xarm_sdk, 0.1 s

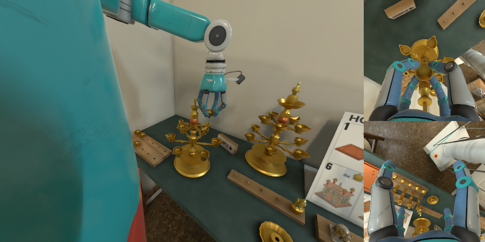R 276 -150 251, 0 0 -100, -8 100 0, 126, tips 0 -73 123, 72 0 123, 0 72 123, -72 0 123. L 400 367 245, 0 -1 -100, 35 -94 1, 26, tips 0 20 123, 20 0 123, 0 -20 123, -20 0 123. Base. Head 60 28. Camera 122 79 416, 44 76 -47, 87 -50 0
right.set_servo_cartesian([275.9, -150.1, 251.3, -179.9, 0.2, -175.2])
right.set_gripper_position(850)
right.move_thumb(0.0, -72.6, 123.2)
right.move_index(72.4, 0.0, 123.3)
right.move_middle(0.0, 72.4, 123.3)
right.move_ring(-72.4, 0.0, 123.3)
left.set_servo_cartesian([399.6, 366.6, 245.1, 179.6, 0.0, 20.6])
left.set_gripper_position(177)
left.move_thumb(0.0, 19.6, 123.4)
left.move_index(20.3, 0.0, 122.7)
left.move_middle(0.0, -20.1, 122.9)
left.move_ring(-19.6, 0.0, 123.3)
base.move(0.0, 0.0, 0.0)
head.move(60.1, 28.2)

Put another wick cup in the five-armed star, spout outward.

right.set_servo_cartesian([276.0, -150.2, 251.3, -179.9, 0.3, -175.1])
left.set_servo_cartesian([399.9, 365.7, 239.5, 179.6, 0.0, 20.8])
left.set_gripper_position(77)
left.move_thumb(0.0, 9.0, 118.8)
left.move_index(7.8, 0.0, 116.7)
left.move_middle(0.0, -7.4, 116.9)
left.move_ring(-5.6, 0.0, 117.0)
base.move(-0.1, 0.0, 0.0)
